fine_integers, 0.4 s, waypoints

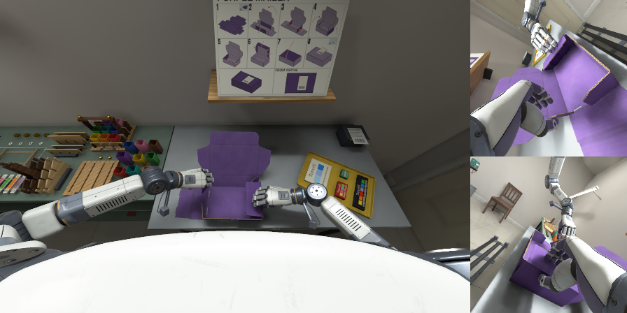R 306 -108 875, 3 52 -85, 3 85 52, 33, tips 15 23 124, 21 71 126, 4 71 125, -12 71 122, -28 74 109. L 390 142 902, 35 -7 -94, -8 99 -10, 33, tips 15 -23 124, 22 -70 125, 4 -70 125, -13 -71 121, -28 -73 110. Base. Head 0 57. Camera 119 0 1548, 54 0 -84, 0 -100 0
30588,-10798,87494,629,30048,8476,3316,1540,2291,12436,2089,7136,12579,385,7077,12480,-1236,7112,12173,-2787,7356,10921,38989,14212,90159,-1313,27863,-1266,3253,1523,-2277,12412,2150,-7038,12535,421,-7023,12488,-1252,-7110,12145,-2756,-7315,10951,0,0,0,-12,10001

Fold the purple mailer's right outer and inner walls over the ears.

30559,-11000,87133,689,30107,8388,3032,1440,2291,12436,2091,7161,12562,400,6548,12354,-1239,7144,12177,-2784,7343,10921,38868,14653,86321,-1421,27856,-1255,3230,1586,-2253,12397,2147,-7034,12536,418,-7039,12494,-1251,-7070,12187,-2752,-7332,10951,1,-3,0,-20,9998
